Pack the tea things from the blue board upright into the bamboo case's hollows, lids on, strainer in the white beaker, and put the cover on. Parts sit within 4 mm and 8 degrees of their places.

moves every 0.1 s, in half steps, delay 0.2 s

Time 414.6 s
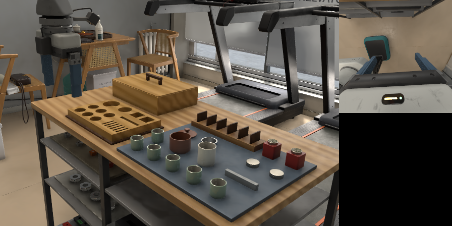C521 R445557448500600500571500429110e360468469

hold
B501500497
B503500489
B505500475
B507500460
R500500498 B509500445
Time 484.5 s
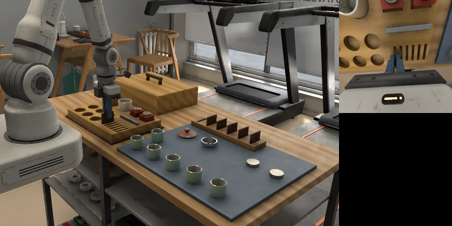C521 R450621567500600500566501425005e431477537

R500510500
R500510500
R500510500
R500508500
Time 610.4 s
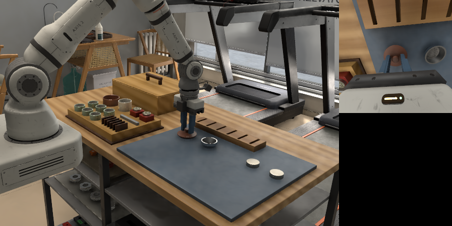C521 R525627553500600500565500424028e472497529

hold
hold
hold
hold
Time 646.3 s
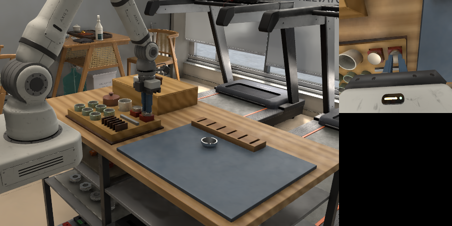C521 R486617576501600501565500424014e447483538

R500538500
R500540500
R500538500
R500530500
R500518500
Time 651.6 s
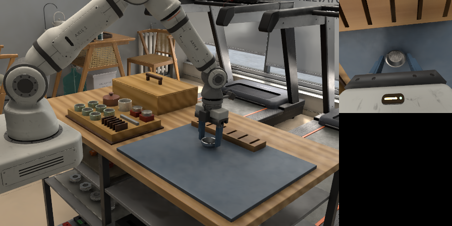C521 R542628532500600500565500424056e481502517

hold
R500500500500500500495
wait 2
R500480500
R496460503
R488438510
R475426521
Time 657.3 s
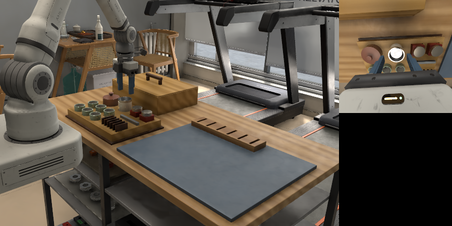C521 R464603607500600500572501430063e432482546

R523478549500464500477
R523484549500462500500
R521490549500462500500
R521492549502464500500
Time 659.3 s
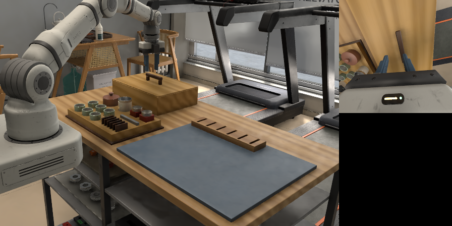C521 R489597660500600500579500561040e447523579

R501508508
hold
hold
hold
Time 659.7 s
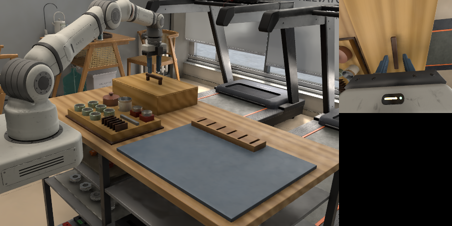C521 R490599662500600500575500566040e448528581

R500508498
R500518498502500500500
R500530498
R500536500502500500484
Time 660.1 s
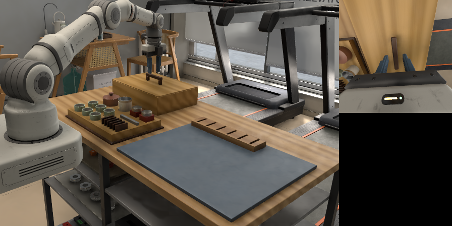C521 R490601662500600500576500565040e448528581

R500536500
R500530500
R500520498
R500510500
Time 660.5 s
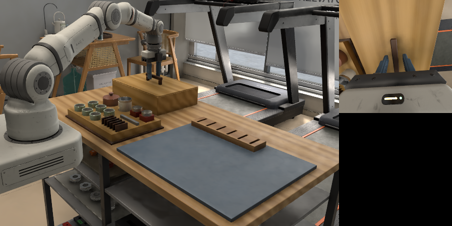C521 R490608662500600501576499566032e448530581

hold
R500500500
hold
hold
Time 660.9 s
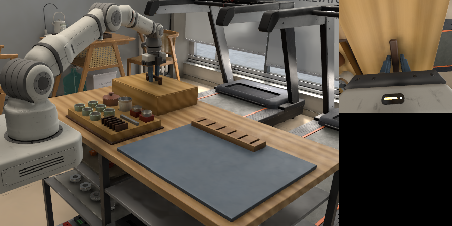C521 R490610662500600501576499565024e448530581

R500500500500500500476
hold
hold
hold
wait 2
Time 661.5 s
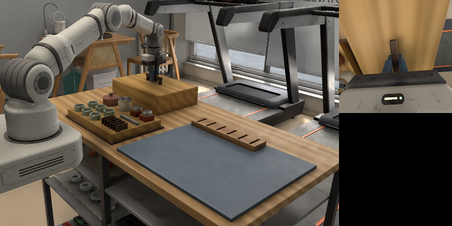C521 R490610662500600501576499566016e448530582

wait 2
R500482498
R498464498
R497440494
R494422487
R485416472
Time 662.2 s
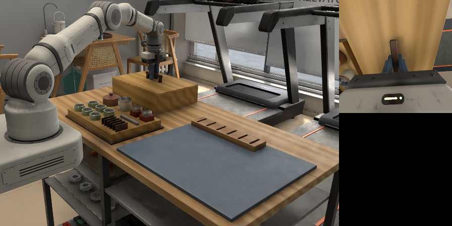C521 R489603662500600501576500566016e448527580

R479420459
R470434444
R466448435
R463462427498500500500
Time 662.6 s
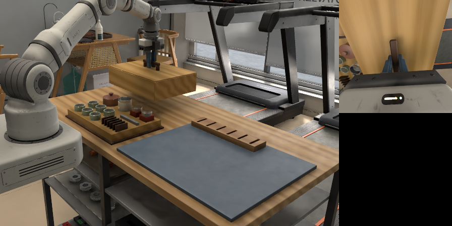C521 R484588652500600502576499565016e444510572

R460472424
R458480422
R457486420
R459490420
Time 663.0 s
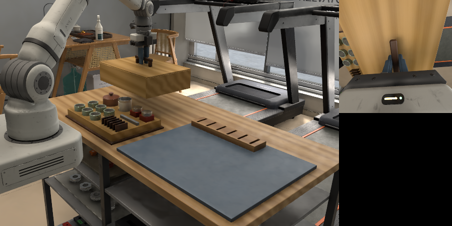C521 R477584638500600501576499565016e437493560

R459494420
R459494420
R459494420
R460496422
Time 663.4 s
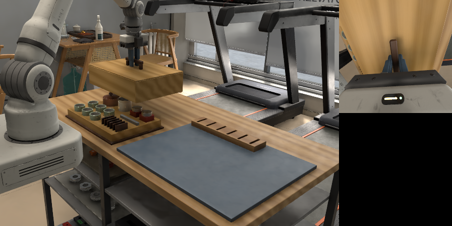C521 R468584620500600501576499565016e430482547

R458498422
R458496422
R460496422
R463500427
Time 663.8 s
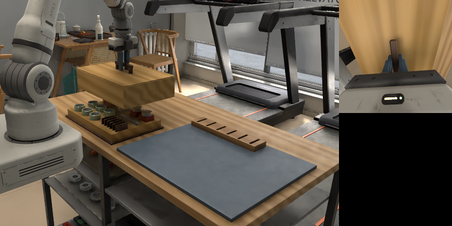C521 R459584604500600501576499565016e424474534

R468504437
R476510456
R485518472
R494536489
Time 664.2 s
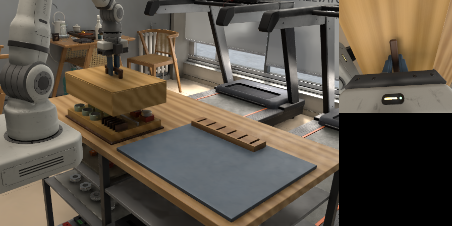C521 R452586590500600501576499565016e419470525

R499548496498500500500
R500546500
R500536498
R500522498
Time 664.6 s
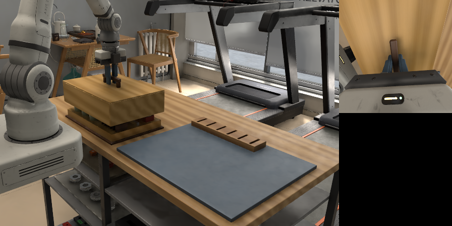C521 R451596589500600500576500565016e422472530

R500510500
R500502500
R500500498
hold
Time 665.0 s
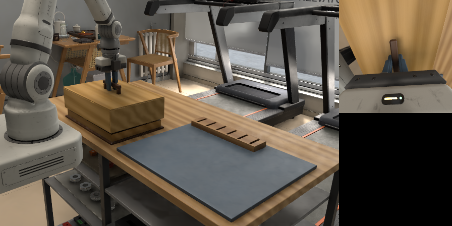C521 R451600589500600500576500565016e423473532

hold
R498494500
hold
hold
hold
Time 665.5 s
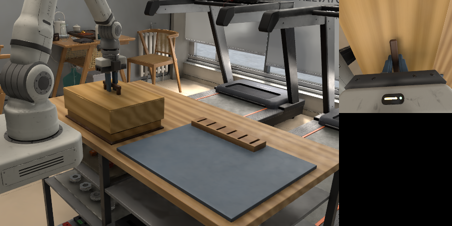C521 R451600589500600500576500565016e423473532

R500496500
R500498500502500500500
R500502500
R500504498
R498506498
R498506500
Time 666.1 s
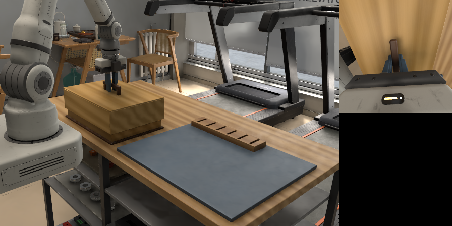C521 R451601589500600501576499565016e423474533

R500504500
R500504500
R500506500
R500506500
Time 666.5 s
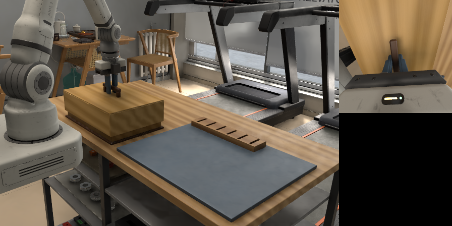C521 R451603589500600501576499565016e424474535

R500506498
R500506498
R500506500
R500504500
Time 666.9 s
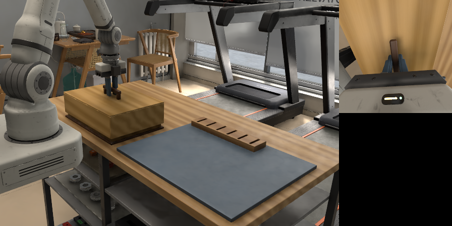C521 R451606589500600501576499565016e425475536

R500504498
R500506498
R500506500
R500502500
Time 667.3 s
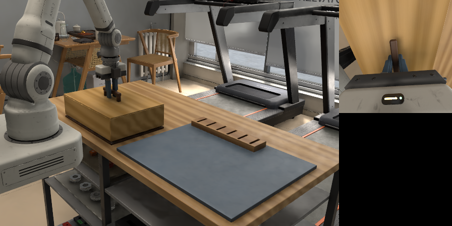C521 R451608589500600501576499565016e426476538

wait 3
R500496500
hold
hold
R500500500500500500518
hold
hold
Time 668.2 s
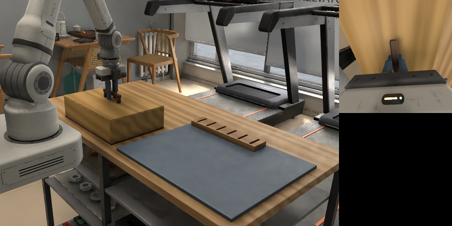C521 R451609589500600501576500565016e426476538

hold
hold
hold
hold
